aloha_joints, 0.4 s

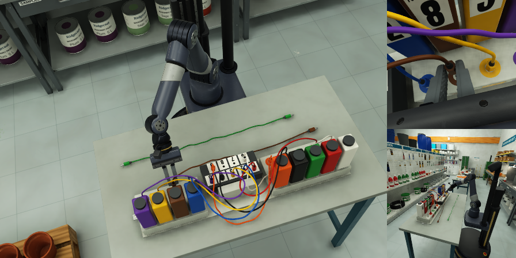R joints 38 27 89 47 36 -70, 555 -265 120, 70 0 -71, 0 -100 0, 15. Torso joints 378. Base. Camera 1222 -237 1443, -55 7 -83, 27 96 -10
[0.663, 0.471, 1.546, 0.819, 0.631, -1.224, 0.14, 0.378, 0.000, 0.000, 0.000]

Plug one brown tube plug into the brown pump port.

[0.673, 0.499, 1.575, 0.912, 0.604, -1.324, 0.00, 0.378, 0.000, 0.000, 0.000]
